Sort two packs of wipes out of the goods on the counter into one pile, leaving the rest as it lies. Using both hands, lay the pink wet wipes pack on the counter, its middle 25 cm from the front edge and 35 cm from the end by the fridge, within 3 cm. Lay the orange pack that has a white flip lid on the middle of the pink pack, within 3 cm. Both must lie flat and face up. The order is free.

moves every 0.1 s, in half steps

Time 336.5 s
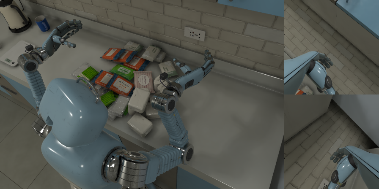C555 R524668407481506598598503519108t516523626i525655627m507655627r489656622l472656603e508736334 L398660450599510493492513401108t516477626i525345627m507345627r489344622l472344603e343733392

hold
R496498504499498499500
R478498523494490494500e511488505
R448498553486478486500e523474511
R418506582476464476500e536456518
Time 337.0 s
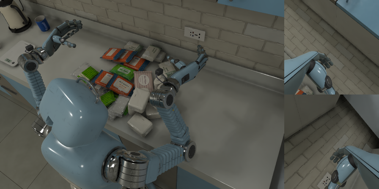C555 R516668416471516594595497530108t516523626i525655627m507655627r489656622l472656603e510733336 L398660450599510493492513401108t516477626i525345627m507345627r489344622l472344603e343733392

R394520598466454469500e550438520
R387544599456450465500e557420522
R397570586447450463500e560406519
R423592568441456466500e560396510
R462606544439466468500e555388503
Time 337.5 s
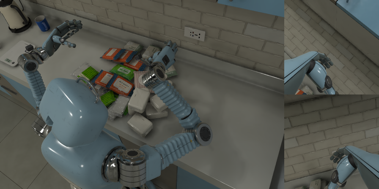C555 R489689438450566556572495570108t516523626i525655627m507655627r489656622l472656603e524711341 L398660451599510493492513401108t516477626i525345627m507345627r489344622l472344603e343733392

R502604521440478475500e548390494
R537590502445488482500e539398488
R556568491453498488500e531412483 L500498497
R559546485465504493500e521426484
R548526485475504498500e514446486
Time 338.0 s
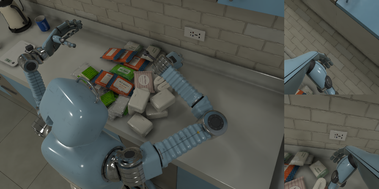C555 R500710435456588519568519571108t516523626i525655627m507655627r489656622l472656603e534686338 L398660450599510493492513401108t516477626i525345627m507345627r489344622l472344603e343733392

R531514488484504499500e507470493
R513504496e503488497 L500500500
hold
R500500500
hold
hold
